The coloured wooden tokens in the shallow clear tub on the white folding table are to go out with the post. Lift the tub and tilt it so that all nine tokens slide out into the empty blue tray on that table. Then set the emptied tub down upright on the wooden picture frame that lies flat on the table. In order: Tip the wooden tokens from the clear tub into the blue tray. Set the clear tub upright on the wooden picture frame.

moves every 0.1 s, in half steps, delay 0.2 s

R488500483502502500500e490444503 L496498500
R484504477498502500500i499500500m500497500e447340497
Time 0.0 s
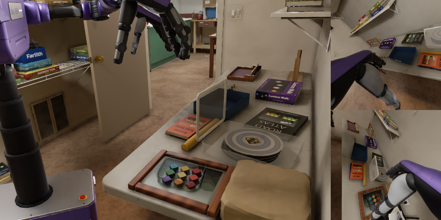C523 R488535450500600499596500529168t526481716i537682718m507683719r478684713l451681680e372496353 L480556599500600500405500470168t526519716i537318718m507317719r478316713l451319680e389506694

R481492486i497500500m500466497r500482502l500496502e462370505
R485494491i493500500m501425473r501427489l503461511e491442507
Ri492500499m503407433r503398448l510407492e511486507
Ri493500499m503435427r504416407l513396443
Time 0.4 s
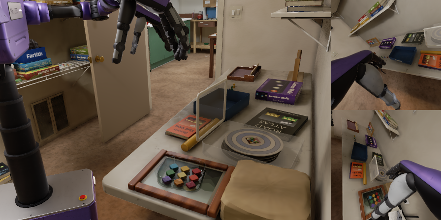C523 R486536450499600499596501530163t526481716i535682718m507659718r478671714l451677682e367483353 L480556600500600500405500470168t526519716i537318718m507317719r478316713l451319680e389506694

Rm503474451r503464421l507439419
Rm501494481r501495460l502486442
Rm500498489l500502476
Rm500500492r501500497l501500493
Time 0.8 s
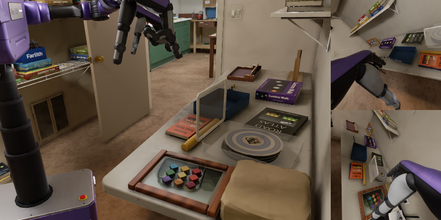C523 R487536450500600500596500529120t526481716i526677719m511577639r482570621l462567618e366483353 L480556599500600500405500470168t526519716i537318718m507317719r478316713l451319680e389506694

Rt500501500i500498500l501500495
R491510489500498500500t500505501e517486509 L496498500
R495524484498496498500t500507502e513484507 L494496505
R502548478491488495500t500507502i500503499m500500499r500501499l501500499e518508504 L495498509
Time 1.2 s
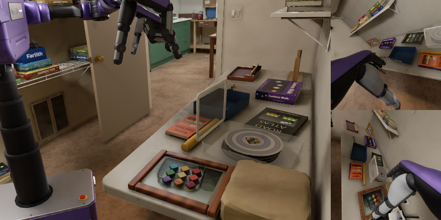C523 R487537450500600500596500529116t527482716i526672720m511576630r483570616l462568605e366483353 L480557599500600500405500470168t526519716i537318718m507317719r478316713l451319680e389506694

R506566473487480493500t500503501i500508498r500501500l501500500e524532502 L495500512
R505576471483474491500t500502500i500506498e522534500 L492500519
R505574471481470488500t500506501i500501500m500500496r500500497l500500497e524534502 L490496525
R506574475481470486500t500511502i500493502m500499494r500500495l501500495e526536502 L487496531
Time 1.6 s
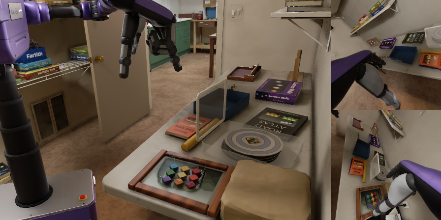C523 R490550445504600492591500542108t527490718i527672721m511576629r483571615l463569604e364479353 L479557602500600500405500470168t526519716i537318718m507317719r478316713l451319680e387506697

R508574477483472485500i500496501m500499494r500500495l501501495e524534500 L487498535
R510578477483472485500t500504501m500500494r499500495l501501496e526534500 L487500537
R510578479482470483500i500501500m501500494r499501495l501501496 L487498539
R510578481484470483500t500498499i500502499m501500495r500501495l501501496 L484498542
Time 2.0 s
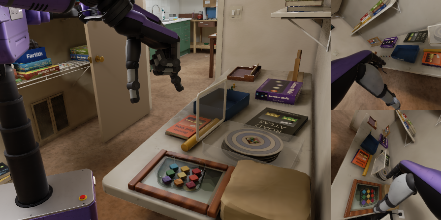C523 R493564440514597481581500559094t527499720i527664722m511576623r483570610l463569599e362477353 L478557609501600500405501470168t526519716i537318718m507317719r478316713l451319680e384507702

R510578481486470481500m500500495r500501495l500501496 L483500540
R512578481486470481500m500500495r500501495l500501496 L485500539
R512578481488470481500t499490498i499515496m499500511r500499504l500499504 L485500537
R515578483488470479500m500500515 L487498535
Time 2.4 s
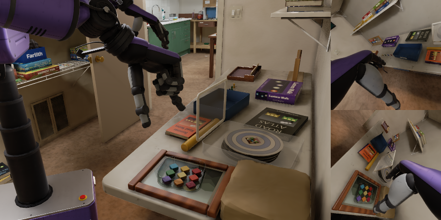C523 R498581435530592474565500576093t527498719i527659723m511576616r483571604l463571594e363476353 L475557617501600499405501470168t526519716i537318718m507317719r478316713l451319680e379508710

R515580483488470479500m500501511 L489498529
R517580484490470479500m500501504r500500504l500500503 L490496523e493502509
R515582487492472481500r500500504l500500503 L492498519e495500507
R513576489493478485500l500500503 L493496515
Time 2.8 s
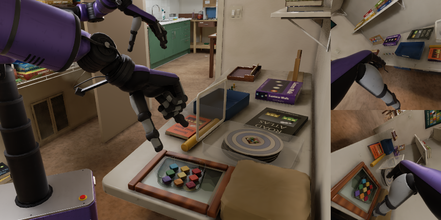C523 R503597431548584475546500589107t526489718i526668721m511576629r483570608l462570598e365479353 L472557624501600499405500470168t526519716i537318718m507317719r478316713l451319680e375509716

R514564495495486488500i500507498r499500504l501500503 L495498507
R508540497497494494500 L496498502
Rr500500503l501499502
R494498501
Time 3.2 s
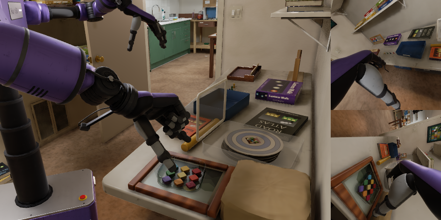C523 R508613429560578480532500595108t526488718i526669721m511576630r482570614l463569603e369490352 L472557627500600500405500470168t526519716i537318718m507317719r478316713l451319680e373508718

hold
hold
hold
R492500503500500498500
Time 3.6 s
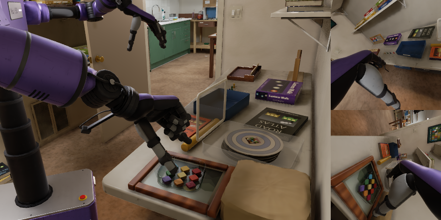C523 R508613429560578479532500595108t526488718i526669721m511576630r483570616l463569604e369491352 L472557627500600500405500470168t526519716i537318718m507317719r478316713l451319680e373508718

R492498503 L496496498
L496496498
hold
hold
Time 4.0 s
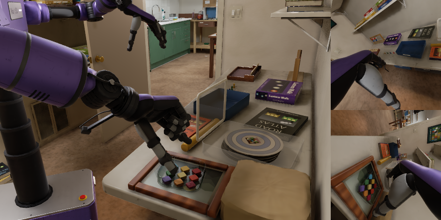C523 R509612429560577479532500595108t526488718i526669721m511576630r483570616l463569604e369491352 L471557627500600500405500470168t526519716i537318718m507317719r478316713l451319680e373508718

hold
R492510503t500505500i500503498
R490526503
R488548501500502498500t500505500
R490560501500504496500
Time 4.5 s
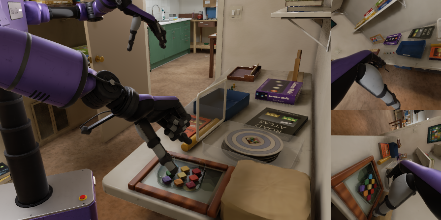C523 R509613430560577479532500595106t526490718i526668721m511576630r483570616l463569604e369491352 L471557627500600500405500470168t526519716i537318718m507317719r478316713l451319680e373508718

R490558501
R490548501t500501500i500507497
R490532499t500503501i500509498r500501499
R488522499t500511502i500501500m500500496r500501496l500500497
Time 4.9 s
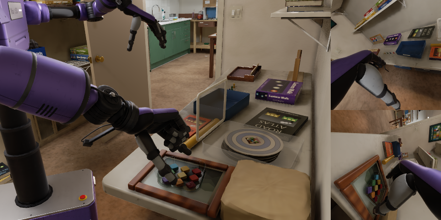C523 R508625430560577479534500594099t526495718i526665722m511576630r483570616l463569604e371500352 L471557627500600500405500470168t526519716i537318718m507317719r478316713l451319680e373508718

Rt500499500i500506498m500500501r499500500l500500501
R488504499i500503498m500500501l500500501
R490500499i500505498
Rt500502500m500500499r500501500l501500499
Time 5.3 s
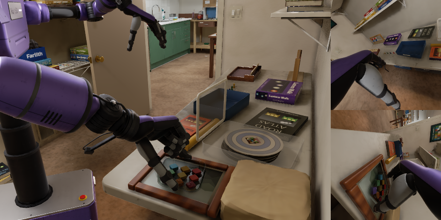C523 R508630430560577478534500594096t526499719i526666722m511576629r483570614l462568603e372504352 L471557627500600500405500470168t526519716i537318718m507317719r478316713l451319680e373508718

Rt501511501i500499500m500500495r500501496l501501496
Rt501520502i500491502m500499494r500500495l501501495
Rt500521502i500487502m500500494r500500495l501501496
Rt500519501i500488501m500500494r500501495l501501496
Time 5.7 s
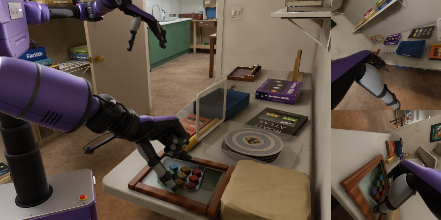C523 R508630430560577478534500594094t526500718i527664722m511576628r482571614l463569603e372504352 L471557627500600500405500470168t526519716i537318718m507317719r478316713l451319680e373508718

Rm500500495r500501495l501501496
Rm500500495r500501495l501501496
Rt501520501i501492501m500500495r500501495l500501496
Rm500500495r500501495l500501496
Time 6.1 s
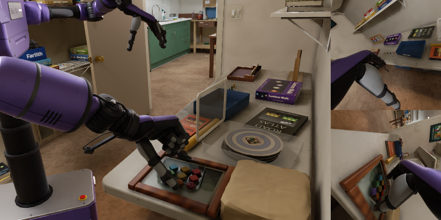C523 R508629430560577479534499594088t526503719i526657723m511576619r483571606l463571596e372504352 L471557627500600500405500470168t526519716i537318718m507317719r478316713l451319680e373508718

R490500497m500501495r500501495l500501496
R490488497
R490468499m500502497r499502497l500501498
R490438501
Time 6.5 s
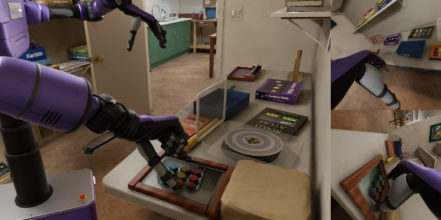C523 R508629430560577479534499594088t526503719i526657724m511577612r483572600l462572591e372503352 L471557627500600500405500470168t526519716i537318718m507317719r478316713l451319680e373508718

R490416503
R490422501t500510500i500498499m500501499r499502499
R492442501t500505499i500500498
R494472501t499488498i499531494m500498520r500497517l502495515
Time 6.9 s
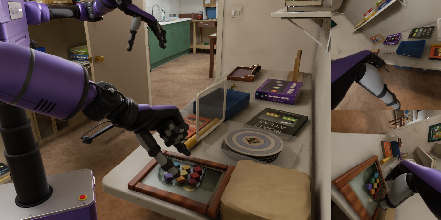C523 R508615430561576478534500594063t527522720i527643725m511578610r482573598l461573590e368493352 L471557627500600500405500470168t526519716i537318718m507317719r478316713l451319680e373508718

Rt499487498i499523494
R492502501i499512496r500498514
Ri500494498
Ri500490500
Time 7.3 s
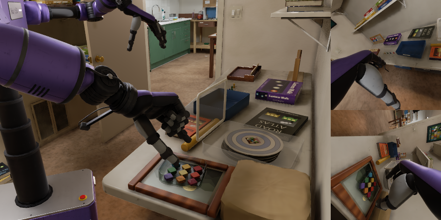C523 R508610430560577478534500594082t526513718i526665720m511576629r482571614l463568603e368490352 L471557627500600500405500470168t526519716i537318718m507317719r478316713l451319680e373508718

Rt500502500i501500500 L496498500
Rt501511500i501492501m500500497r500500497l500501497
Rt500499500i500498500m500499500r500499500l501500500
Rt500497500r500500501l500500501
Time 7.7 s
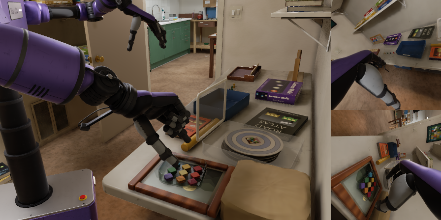C523 R508610430560577478534500594079t526512718i526657720m511577630r482571616l463568605e368490352 L471557627500600500405500470168t526519716i537318718m507317719r478316713l451319680e373508718

Rt499486500i499507499m500500502
R494502503t500482500i500514500
R494504505t500482500i500515500l501500500
R495508507
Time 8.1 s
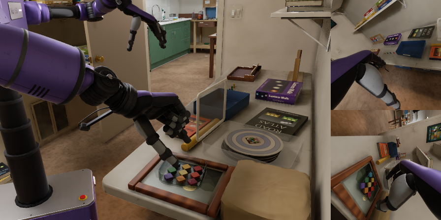C523 R508610430560577478534500594084t526507718i526658719m511576630r482571616l462568605e368490352 L471557627500600500405500470168t526519716i537318718m507317719r478316713l451319680e373508718

R495510509
R497510510
R497512510
R497514508500502498500
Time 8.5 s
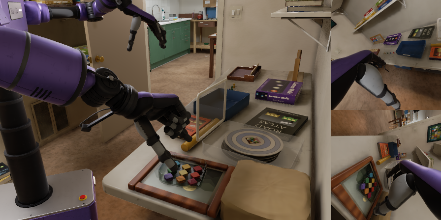C523 R509612431560577478534500594105t526493718i526671720m511576630r482571616l463568605e368492352 L471557627500600500405500470168t526519716i537318718m507317719r478316713l451319680e373508718

R495518509
R495518509
R497520506
R496522504
